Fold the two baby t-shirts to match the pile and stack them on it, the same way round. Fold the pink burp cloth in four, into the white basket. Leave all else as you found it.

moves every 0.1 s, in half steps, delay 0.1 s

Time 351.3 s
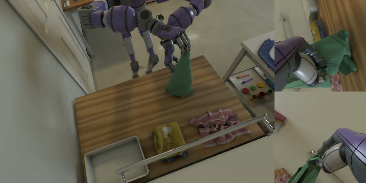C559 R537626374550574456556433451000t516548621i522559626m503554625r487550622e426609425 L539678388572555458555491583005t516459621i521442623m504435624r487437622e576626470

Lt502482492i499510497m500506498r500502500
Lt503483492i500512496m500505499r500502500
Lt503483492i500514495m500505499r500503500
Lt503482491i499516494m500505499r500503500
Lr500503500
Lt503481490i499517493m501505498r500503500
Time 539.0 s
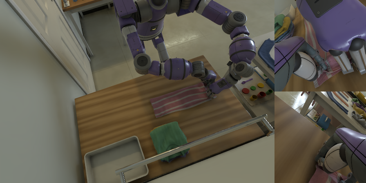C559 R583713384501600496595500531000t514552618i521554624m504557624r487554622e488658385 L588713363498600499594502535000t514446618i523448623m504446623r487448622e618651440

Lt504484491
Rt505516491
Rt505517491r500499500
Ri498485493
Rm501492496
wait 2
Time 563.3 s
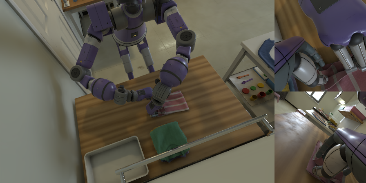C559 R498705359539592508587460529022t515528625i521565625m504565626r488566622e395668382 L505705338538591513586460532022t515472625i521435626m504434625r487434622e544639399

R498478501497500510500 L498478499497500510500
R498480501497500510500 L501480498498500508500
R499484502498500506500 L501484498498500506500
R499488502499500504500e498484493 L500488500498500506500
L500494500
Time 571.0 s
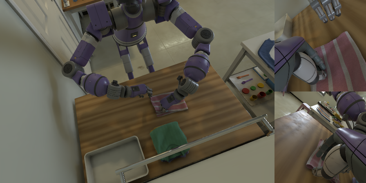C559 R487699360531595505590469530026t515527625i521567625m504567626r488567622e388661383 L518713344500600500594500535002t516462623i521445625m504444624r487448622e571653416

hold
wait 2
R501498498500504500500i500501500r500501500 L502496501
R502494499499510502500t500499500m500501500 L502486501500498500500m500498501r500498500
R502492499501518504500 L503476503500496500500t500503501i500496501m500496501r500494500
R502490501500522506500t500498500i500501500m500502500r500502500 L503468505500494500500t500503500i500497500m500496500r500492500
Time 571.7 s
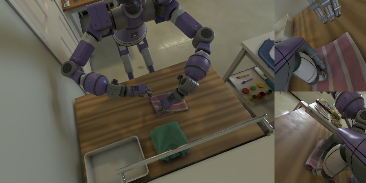C559 R487698360529596503593471523027t515526625i521568625m504568626r488568622e387659384 L519710345500600500593500536008t515465624i521442626m504442625r487445622e572652417

R502492499500526508500 L506468506500492500500t500504500i500496500m500495500r500492500
R502494499502532509500i500502500 L510470507500488500500t500502500i500498500m500498500r500496500
R506498500503534509500 L515474511500484500500t500503500i500496500m500496500r500495500
R508498500504534507500t500499500m500501500r500501500 L519476514499480502500m500498500r500497500
R510498501502534507500i500501500 L522478517499478504500t500504500i500496500m500496500r500496500
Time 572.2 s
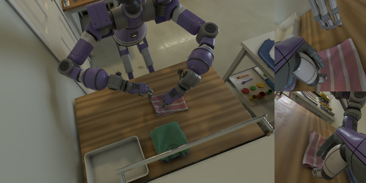C559 R488697360521598497598478496030t515524625i521570625m504569626r488570622e385656384 L522702347500600500588501547017t515469624i521437625m504437625r487436622e578647421

R510498501502532507500t500498500i500501500m500502500r500502500e504492493 L523482520499476504500m500498500e534480533
R510498501503532505500 L523486520499474502500t500503500i500497500m500497500r500497500
R510500501505534506500t500498500i500501500 L523490520499474502500t500502500
R512500502503536505500i500501500 L521494521499474502500t500502500i500498500m500498500r500498500
R512500502503536505500i500502500m500501500r500501500 L519498520498476501500t500503500i500498500m500498500r500498500
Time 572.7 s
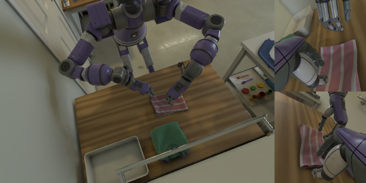C559 R491697360515599495594484469034t514522625i521571625m504571626r488572622e386656383 L527699352498600498576503565025t515473624i521433626m504433625r487433622e585644429

R512500502503534505500t501499500 L517500520498476501500m500498500
R514502502503534505500t501498500m500502500r500502500 L518500522499476502500t500503500i500498500m500498500r500498500
R516504503501534502500 L518500524499476502500m500498500
R514504502501534502500i500501500 L516502524500474500500i500498500m500498500r500498500
R514504502501534502500t500499500 L514502523500474500500
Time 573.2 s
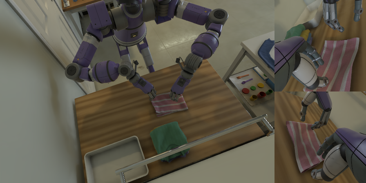C559 R494698360510599493579488440038t515520625i521573625m504573626r488574622e394661380 L532699358497600496559505580031t515476624i521431626m504430625r487430622e591642438

R516504503501534502500i500501500m500501500r500501499 L514502523500476500500t500501500m500499500
R517506505503534503500e548516485 L512502522500478500500i500499500r500499500
R515506505503534503500t500499500i500501500r500501500e550514486 L509502519500478500500t501502500i500499500m500499500
R515506505501534502500e552516488 L506502516499478502500
R515508505501534502500t500499500i500501500m500501500r500501500 L504504516499480502500i500499500m500499500r500499500
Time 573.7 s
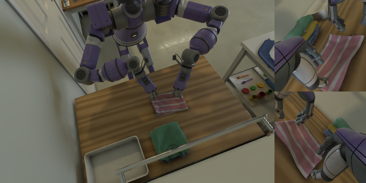C559 R498699361505600493557491418040t515520625i521574625m504574626r488575622e405666377 L535699364498600495540505591034t515478624i521429626m504429625r487428622e594642444

R517508505501534502500 L502506515498480499500
R517508507501534502500 L502508513498482499500
R515510507502530501500 L501508511500484500500e503502505
R513510506500526500500t500499500 L501508511500486500500
R510506503499520502500 L498506506498490499500
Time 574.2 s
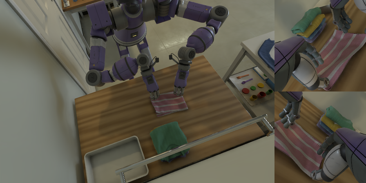C559 R502701363502600493530493405041t515519625i521575625m504575626r488576621e419671376 L535701367498600494524506597035t515478624i521428626m504428625r487427622e595644447

R508504502499514502500 L499504504498494499500
R506502502
hold
hold
R500504500501496498500 L499504502500498500500
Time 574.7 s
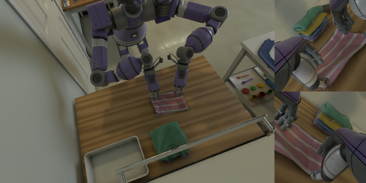C559 R503702363501600493521493403042t515518625i521575625m504575626r488576621e425673376 L535702368499600493520507598035t515478624i521428626m504428625r487427622e595645447

R498508501501492498500 L499510502500496500500
R496514501498490499500 L499514504499496502500
R498518501498488499500 L499518504498496501500
R499522502498488499500e480500502 L499522502498496499500
R498524501500488500500 L499526502
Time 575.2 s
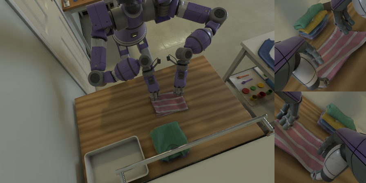C559 R503705363503600492529492405042t515518625i521575625m504575626r488576621e421674377 L535705368498600492517508598035t515478624i521428626m504428625r487427622e594647448

R498524499500492500500 L500524500500498500500
R501522498500494500500 L500520500
R501516498 L500516500
R501510498 L500512500
R500506500
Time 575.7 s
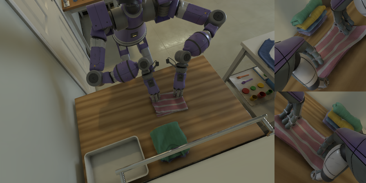C559 R503710363503600492535491407042t515518625i521575625m504575626r488576621e418675378 L535710368499600492516508598035t515478624i521428626m504428625r487427622e594650448

hold
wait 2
L500502500
R500504500 L500504500
R501508498 L500508500
R501508498 L500508500
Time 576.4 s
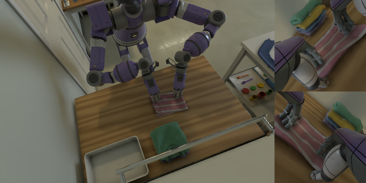C559 R503711363503600492535491407042t515518625i521575625m504575626r488576621e418675378 L535711369499600492516508598035t515478624i521428626m504428625r487427622e594651448

R500508500 L500508500
R500508500 L501508498
R500508500 L501508498
Rm500500499 L500510500
R501508498t500503500i500499500m500498499r500495500 L500508500t500498500i500502500r500504500
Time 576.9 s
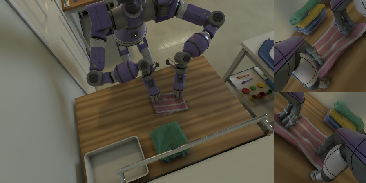C559 R503713363503600492535491407041t515519624i521575625m504575626r488576621e418676379 L535713368499600492516509598036t515479624i521428626m504428625r487427622e593652448

R501508496498500499500t501507499i500496499m500497499r500493500 Lt500493499i500505499m500502499r500506500
Rt501515497i499492499m500495499 L501508498498500501500t501485497i500509498m500504499
R499506496496500499500t503526493i499487497m500493498 Lt502475493i500514496m500507498r500503500
R500506494t502523494i499489498m500493499r500498500 L501506496496500501500t502478494m500507499r500502500
Rt502518494i500489497m500492499r500497500 L499504498t502481493i499512496m500508498r500503500
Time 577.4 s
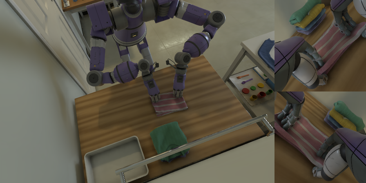C559 R503713363504600491535490407022t516532622i520567624m504570624r488569621e417676379 L535713368498600491516509598016t516466621i521436624m504432624r487433622e593652448

R501502498498500499500t501509497i500492498m500493499r500495500 Lt501490497i499509498m500506499r500504500
R501504498496500499500t500502501i500495500m500495500r500495500 L500504500498500499500t500496499i500506499m500504500r500505500
R501506496t499497502i500498500r500495500 L501506498t500497499r500505500
R501506498t499495503i500499501r500496500 L501508498498500501500t500500501i500505500r500505500
R501506498498500499500t499495503m500499501r500496500 Lt499501502i500504500m500501501
